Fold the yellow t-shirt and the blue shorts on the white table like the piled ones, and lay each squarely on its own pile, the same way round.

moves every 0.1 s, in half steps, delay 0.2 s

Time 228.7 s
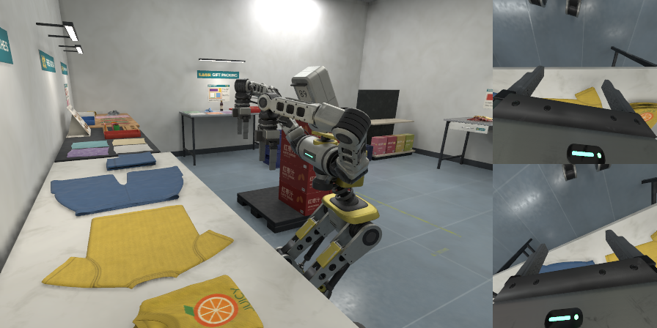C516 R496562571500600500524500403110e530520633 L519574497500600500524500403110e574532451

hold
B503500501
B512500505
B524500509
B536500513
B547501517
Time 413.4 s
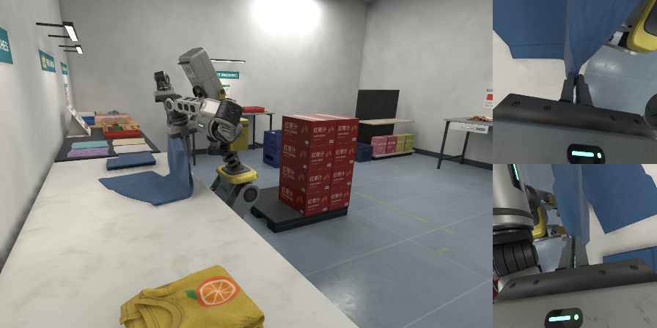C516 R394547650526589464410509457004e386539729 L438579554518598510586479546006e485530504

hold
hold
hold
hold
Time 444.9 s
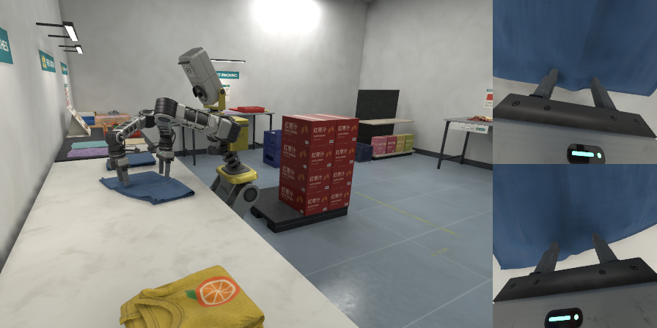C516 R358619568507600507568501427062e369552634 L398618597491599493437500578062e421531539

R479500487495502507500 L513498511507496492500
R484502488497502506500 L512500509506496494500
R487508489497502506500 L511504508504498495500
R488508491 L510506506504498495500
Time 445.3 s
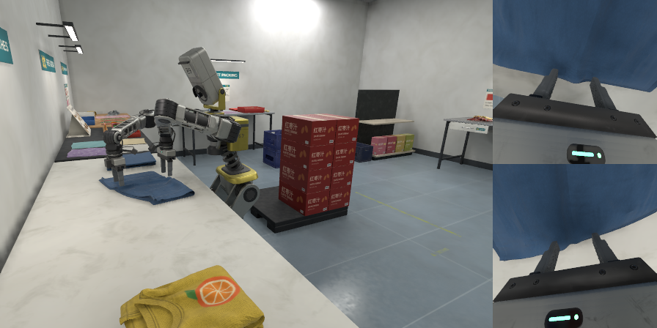C516 R353619565501600504567503426062e370551632 L400617599497600497435500576062e421532537

R493506495499500503500 L505506504
hold
hold
hold
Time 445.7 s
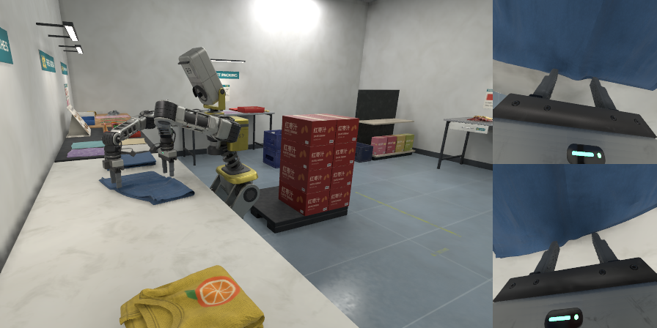C516 R351620563498600503567504425062e371553630 L402618600500600500434500575062e421533537

R498502501497508499530 L499500498500500500530
R497504499496514497500 L498502497
R496506497498514497500 L497504499
R495510496499512498500 L499504498
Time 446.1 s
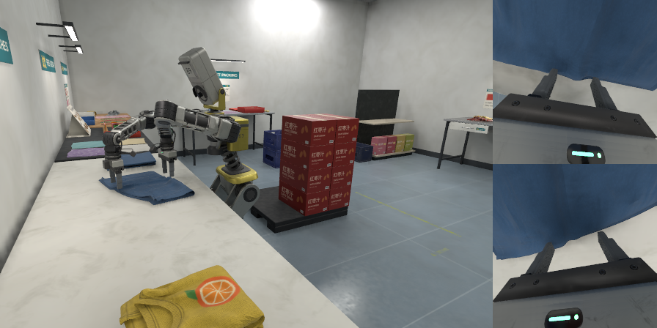C516 R351620563498600502564503423092e370553631 L402618600500600500434500575080e421533537

R498512497500508500500 L500506500
R499514498501504502500 L500510500
R500514500 L500512500
R501512502500498500500 L500512500
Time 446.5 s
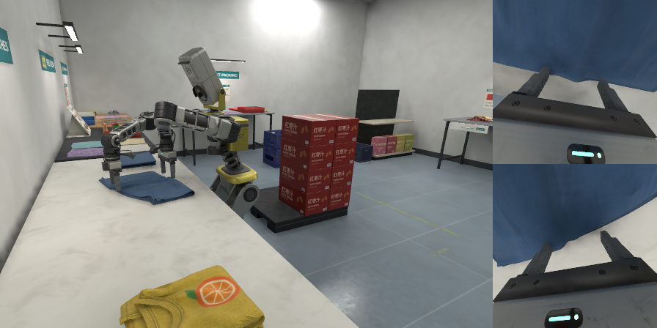C516 R350622563499600502558502419092e371554630 L402619600500600500434500575092e420534537

R504510503500494500500 L500514500
R504506503500490500500 L500514500
R504504503500488500500 L501514502
R504502503500488500500 L500514500
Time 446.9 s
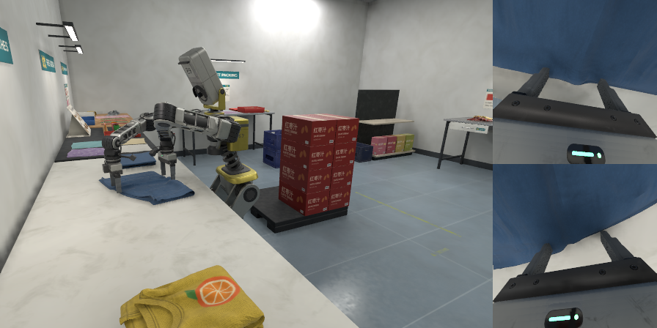C516 R351625563499600502560502420092e371555630 L402622599500600500434500575092e420535537

R504504503500490500500 L500512500
R501504502500494500500 L500510500
R501504502 L500508500
R500506500 L500506500
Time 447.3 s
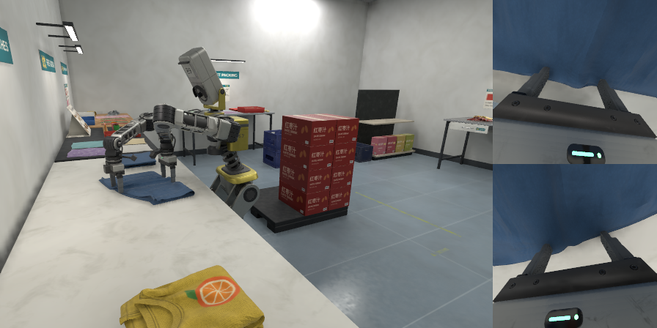C516 R351626564498600502566502425092e370555631 L402625600500600500434500575092e419537537

hold
hold
hold
R497502504509500495497 L497502502500500500497
R496502505515500489500 L496502505
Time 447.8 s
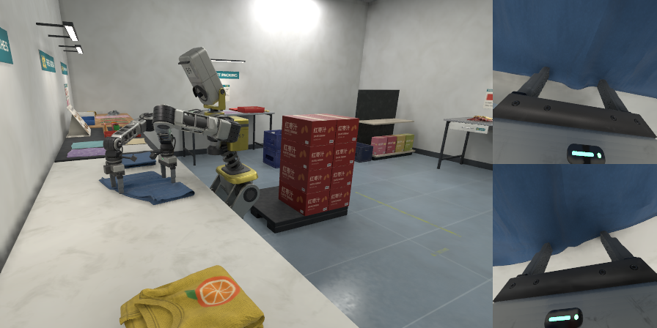C516 R351626564499600502566502425092e370556631 L402626600500600500434500575092e419538538

R496502505511500491497 L496502505500500500497
R497502506 L494502506500500500497
R495502507503500501497 L494502506500500500497
R494502506 L494502506501500502497
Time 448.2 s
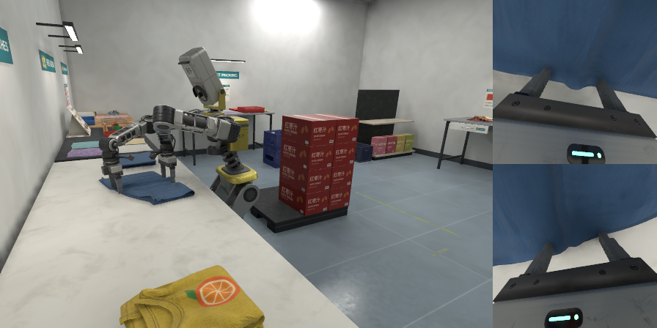C516 R351626564504600508566504425086e374558626 L401626600500600500434500575088e418538539

R495502503501500502497 L497502504501500502497
L499502503500500500497
R498502501500500500497 L498502501500500500497
L498502501502500499497
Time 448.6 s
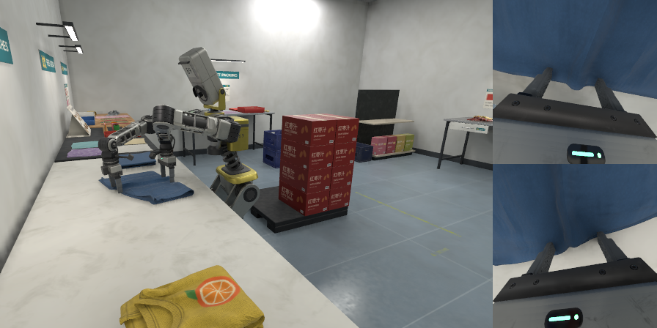C516 R350626565504600509566504425081e374558626 L400626601500600500434500575082e418538539

R500502500500500500497 L500502500502500499497
L500502500500500500497
R498502501501500502497 L500502500501500502497
L500502500501500502497
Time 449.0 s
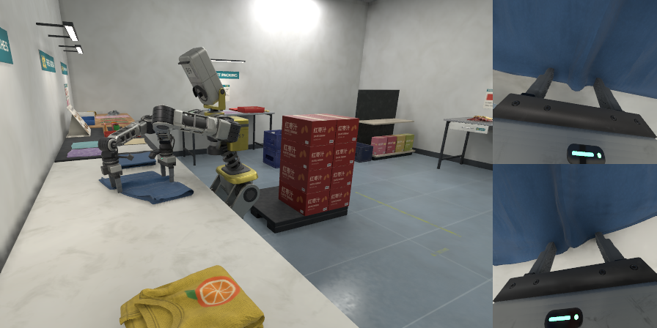C516 R350626565504600509566504425075e373558627 L400626601501600500434500575076e417538539

R500502500500500500497 L500502500500500500497
R498502501 L498502501500500500497
R497502502500500500497 L497502502500500500497
R497502504 L495502503500500500497
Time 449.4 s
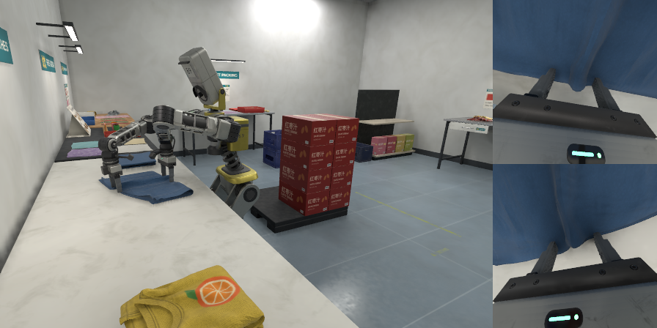C516 R350626565503600509566504425069e373558627 L400626601500600500434500575071e417538539

R497502504501500502497 L496502505500500500497
R496502505 L496502505500498500497
R495502503503500501497 L497502504503498501497
R495502503 L496502505503500501497
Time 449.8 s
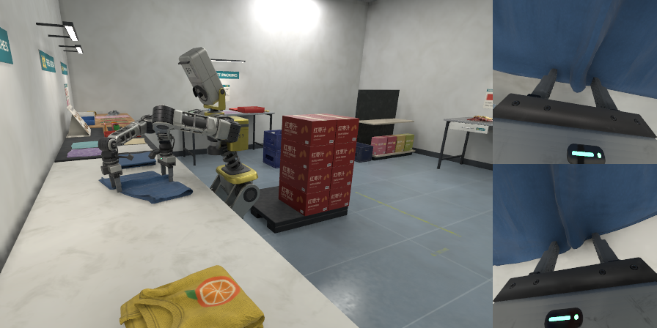C516 R350626566503600509566504425063e373558627 L400626602500600499434501575065e417538540

R497502504500500500497 L496502505500500500497
L496502505500500500497
R496502505501500502497 L497502504500500500497
L497502502500500500497
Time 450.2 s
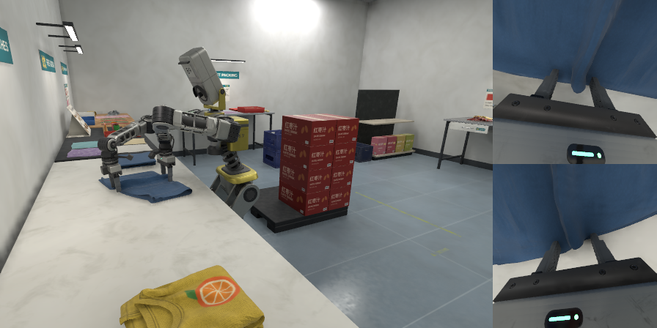C516 R349626567503599510566505425058e373558627 L399626603500600500433500574059e417539541

R497502502501500502497 L496502505500500500497
R496502505 L496502505501500502497
R496502505501500502497 L496502505503500501497
L495502503502500499497
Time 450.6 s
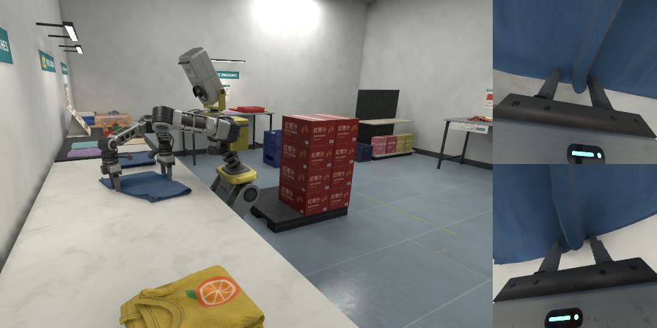C516 R348626567502599510566506425052e373558628 L399626603500600499433501574054e416539542

R497502502503500501497 L495502503500500500497
R495502503 L497502504500500500497
R497502504501500502497 L497502504501500502497
R497502504 L496502505501500502497
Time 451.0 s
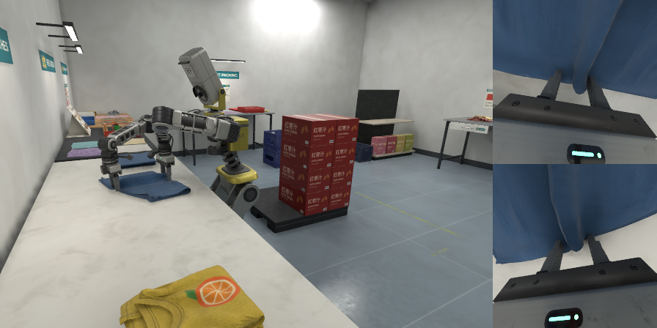C516 R348626568502599511566507425046e372558628 L398626604500600500433501574048e416539542

R496502505501500502497 L496502505500500500497
R496502505503500501500 L496502505500500500497
R497502504503500501497 L497502504500500500497
R497502502 L497502502500500500497
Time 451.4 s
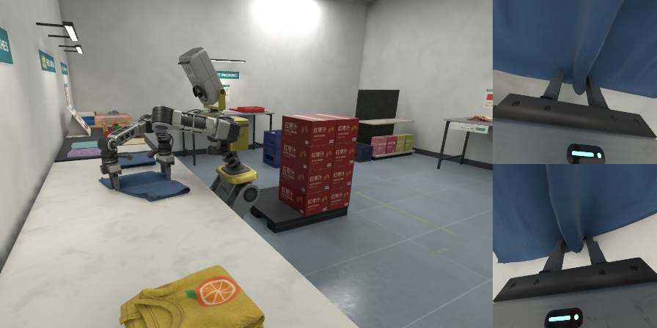C516 R347626569501599511566508425040e372558628 L397626604500600500433500574042e416539543

R497502502501500502497 L495500503502500499497
R496502505502500503500 L496502505502500499497
R496500505502500503497 L496502505501500502497
R495502503 L497502504501500502497
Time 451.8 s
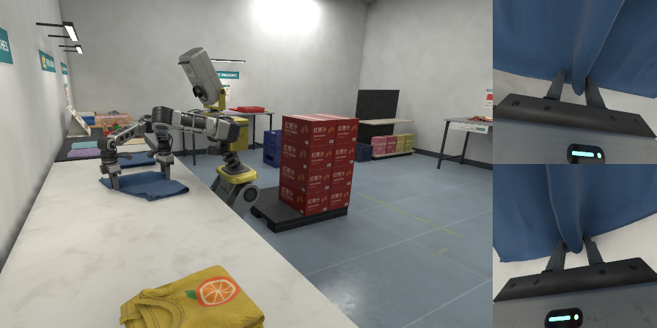C516 R346626569501599512566509425035e372558628 L397626605500600499433501574037e415539543

R497502502500500500497 L497500504500500500497
L498500501500500500497
R498502501500500500497 L498502501500500500497
L500502500500500500497
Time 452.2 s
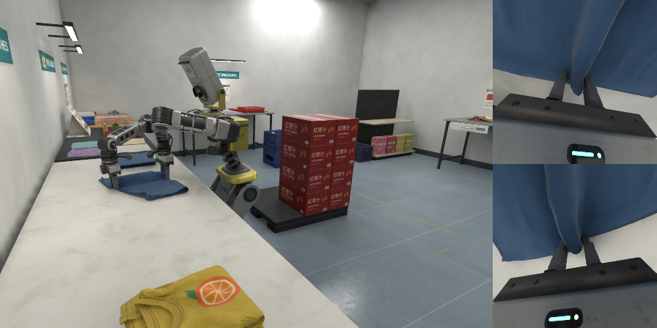C516 R346626570500599513566510426029e372557628 L396626606500600500433500574031e415539544

R498502501500500500497 L500502500500500500497
L500502500500500500497
R500502500500500500497 L500502500500500500497
L498502501500500500497
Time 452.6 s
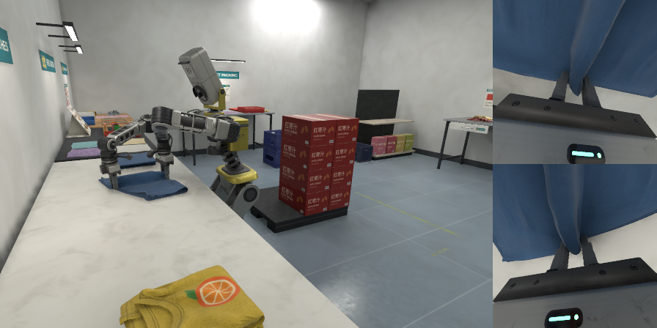C516 R346626570500599513566510426023e372557629 L396626606500600500433500574026e415539544

R498502501501500502497 L498502501500500500497
R497500502 L497502502500500500497
R497500504500500500497 L497502504500500500497
R496502505 L497502504500500500497
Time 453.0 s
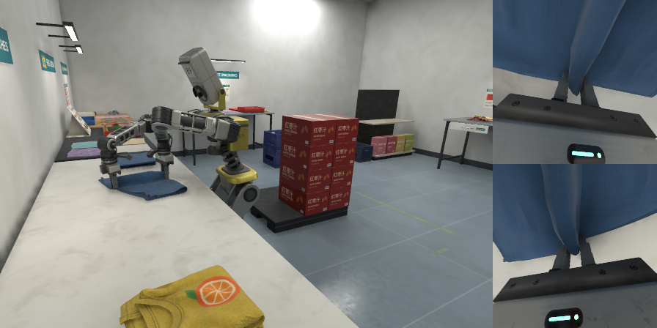C516 R346626570500599513566510425018e372557629 L396626606500600500433500574021e415539544

R497502502500500500497 L497502504500500500497
R497502502 L495500503502500499497
R497502504500498500497 L495502503502500499497
L497502504500500500497
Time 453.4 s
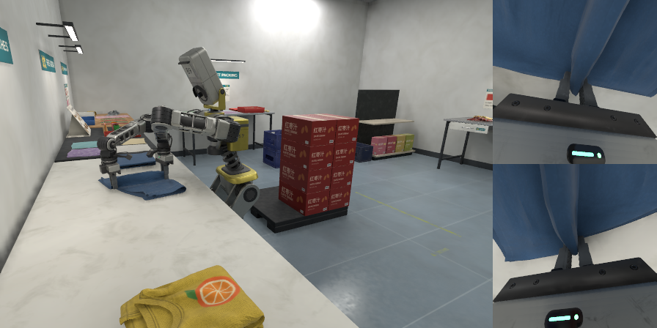C516 R345626571500599513566510425013e371557629 L395626607500600499433500574017e415540545

R497502502500500500497 L499502503500500500497
L498502501500500500497
R500502500 L498502501500500500497
L500502500500500500497
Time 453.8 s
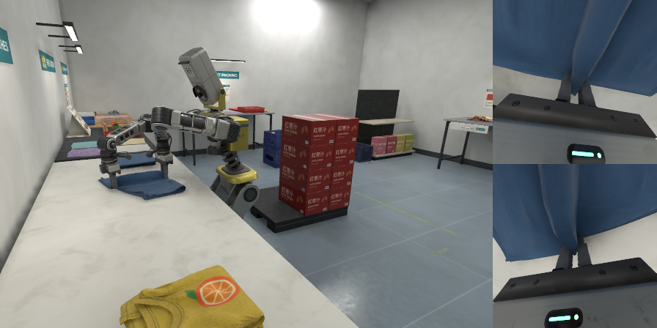C516 R345626571500599513566510426010e371557630 L395625607500600500433500574013e414540545

L500502500501500502497
hold
hold
R500498500 L498500501e500490504
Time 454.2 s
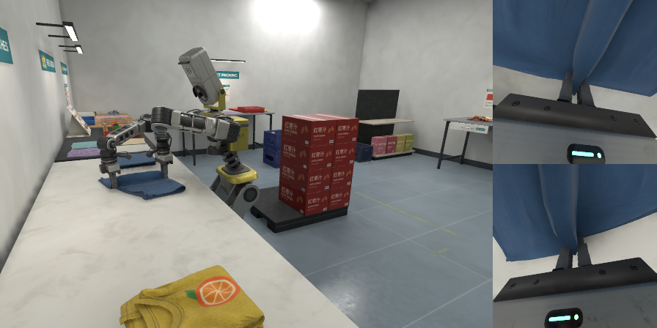C516 R345626571500599514566510426010e371557630 L395625607500600500433500574010e414540545

R500486500e501482497 L498488501500500500497e500480504
R500468500e502466499 L500470500e500470500
R499454498500500500497e500456500 L500454500e501458497
R500450500e500452500 L501448502e502452499
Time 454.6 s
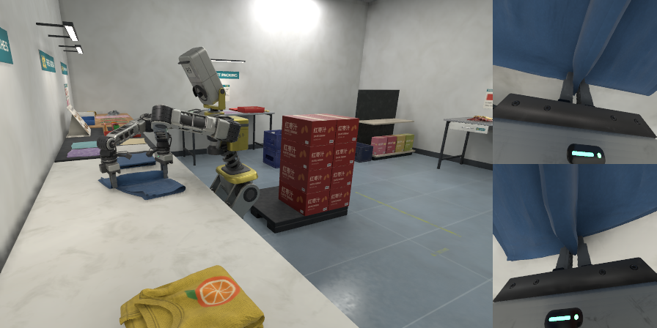C516 R344625572500599514566511426009e371555630 L395624607500600500433500574008e415538545

R502456499e500456500 L500454500e500456500
R502462499e500460500 L500462500e498460501
R500474500e502468499 L500474500e497468502
Le497484504
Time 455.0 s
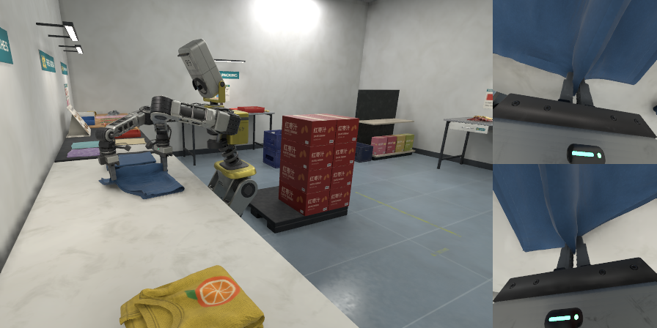C516 R345614571500599514566511426007e371546630 L395614607500600500433500574008e415528545

hold
hold
hold
R500496500
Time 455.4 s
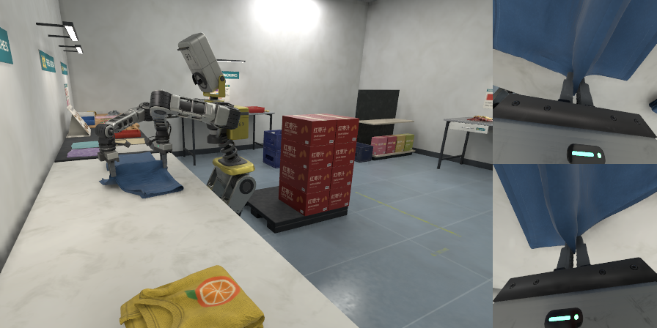C516 R345612571500599514566511426007e371542629 L395611607500600500433500574008e414524546

R500494500500500500497 L500494500500502500497
R503482501497502499504 L503482501500504500500
R504468503495504496500 L504470503500504500500
R504462503495506496500 L505464504500506500500
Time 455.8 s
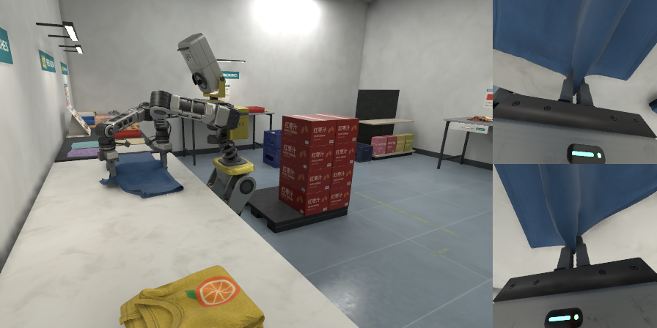C516 R345611571500599514566511426007e371542629 L395611607500600500433500574008e414524545

R504460503495506496500 L505462502499506498500
R506460503495506496500 L505460502499506498500
R505456504495506496500 L506458503500506500500
R505456504496506497500 L506456503500506500500
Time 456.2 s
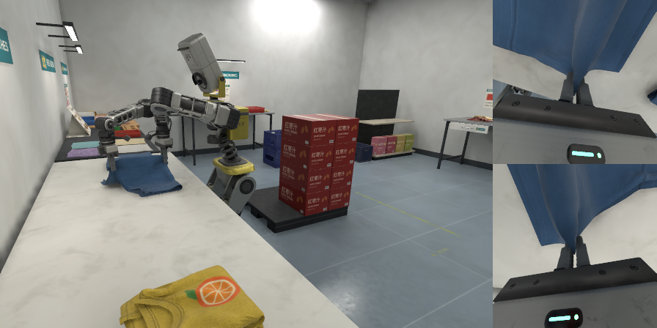C516 R345604572502599510564506423007e369537633 L396603608500600500437500577007e416520544

R505454502496506497500 L505454502500506500500
R505454502497506495500 L506454503500508500500
R505452504497506495500 L505454502500506500500
R505452504 L505454502499504498500
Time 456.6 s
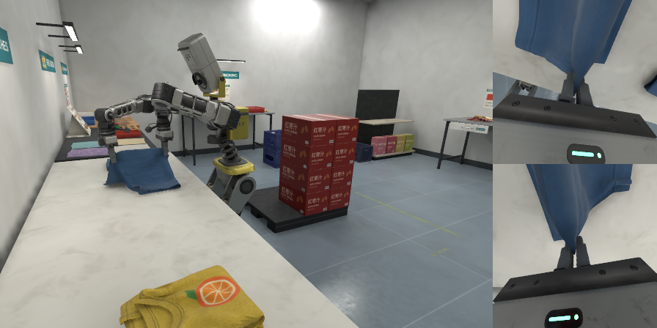C516 R347594572505600507560502420007e367532637 L397594608500600500440500580007e418516543

R505452504500502500500 L505452502
R504454503500502500500 L505454502500502500500
R504454503 L505456502
R504458503500502500500 L504456500500502500500
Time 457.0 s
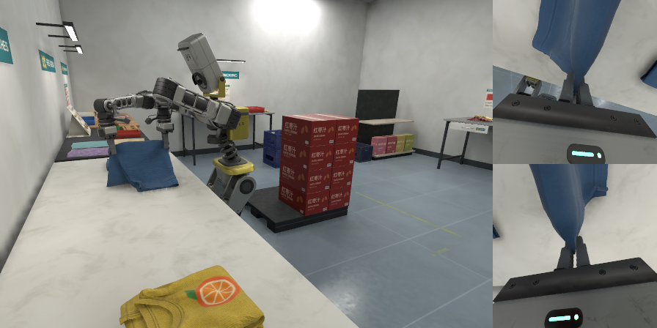C516 R347585573507600505558500418007e367527639 L398585609501600500443501582007e421511543

R502458503 L503456501
R501460502500502500500 L504460500500502500500
R499462503500504500500 L503464498
R497466504500506500500 L503466496500504500500
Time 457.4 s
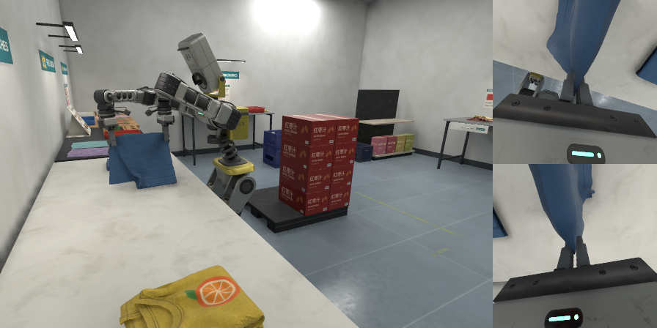C516 R348576574507600505557500418007e368523639 L399576609500600500444500583007e423507542

R497468506499508498500 L503466494499508498500
R494466510499512498500 L507468487497514499500
R488468516499518498500 L511468482496520500500
R487470521496522497500 L512470477496524500500
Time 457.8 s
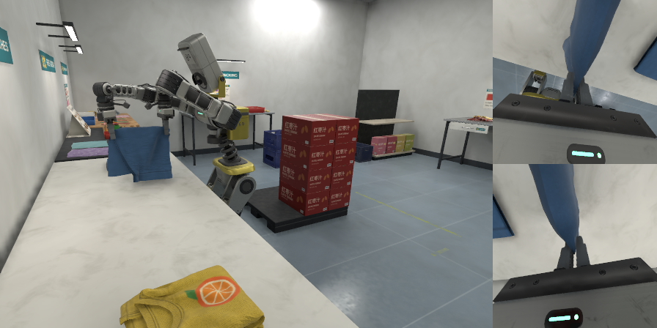C516 R348567575508600504553500415007e369519640 L400567608501600500446500584007e425505541

R486472524496526497500 L510472474496526500500
R487474526496530497500 L510474469494528501500
R488478527495530496500e491482537 L509478467494530501500
R489482529495530496500 L509484467493532499500
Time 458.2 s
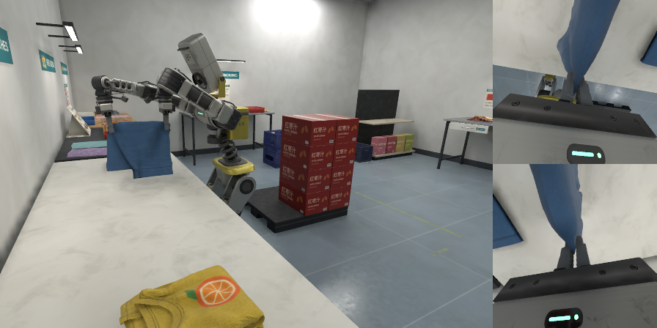C516 R345560579509600501539497408007e368517644 L402561603500600497461503592007e428503538

R492488530496530497500 L505488468493530499500
R492492527495528498500 L503492469494528501500
R494494526495526498500 L501494469494526501500
R496496525494526497500 L501496469494526501500
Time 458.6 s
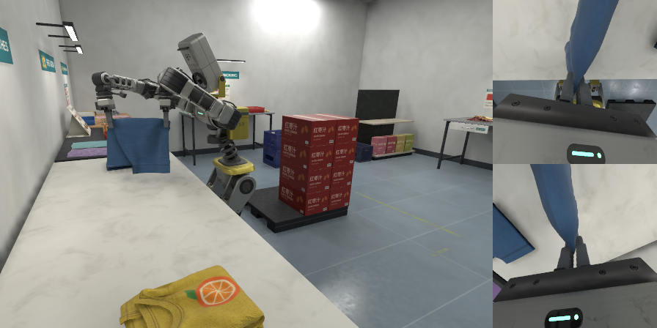C516 R343557584511599496520494402007e366514653 L404557597499600493480506598007e431503533

R496496525492526498500 L499496470494526501500
R498496524493526499500 L497496470491526500500
R499496523493526499500 L494496469491526500500
R499496523493526499500 L492496470492526502500
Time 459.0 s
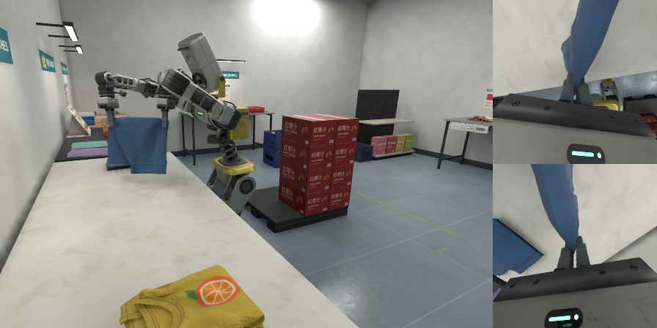C516 R342556591511599488498488401007e364513663 L404556589495599489502511599007e434505529

R499496523491526500500 L492496470491526505500
R502498524491524500500 L490496471491526505500
R504498523491524500500 L490498469490526503500
R503498521492524502500 L488498470490526503500
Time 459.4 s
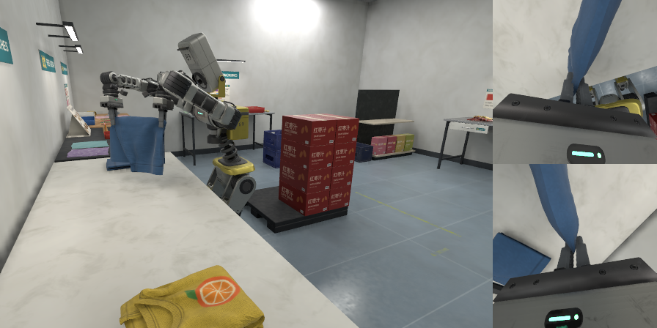C516 R342555596508598481479483404007e363513673 L402555583491598484521517596007e436506526

R505498520490524503500 L486498471491524505500
R505498520490524503500 L485498474491524505500
R505496518490524503500e512494541 L485498474491524505500
R505498518490522503500e512492537 L486498476491524505500
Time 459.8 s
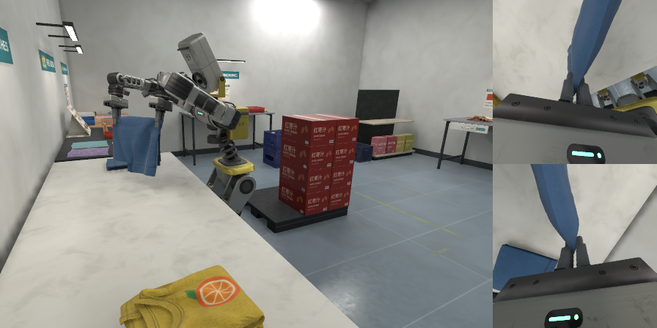C516 R342555600503597474465477409007e364513683 L400555577486597481536523590007e438508522

R507498517491522505500 L485496477492522507500
R509498516493522504500 L483498478492522507500
R508498514493520504500 L483500478492520507500
R508500514493518504500 L484498479492520507500
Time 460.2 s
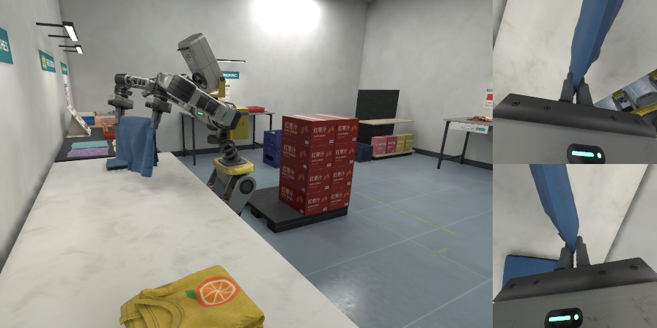C516 R344555604494594467449468420007e366512691 L396555571477595478551531580007e441510519

R508500514491518505500 L485498481492520507500
R509498511491518505500 L483498482494518506500
R508498509494518506500 L484498484494518506500e515502489
R508498509494516506500 L484498484494516506500
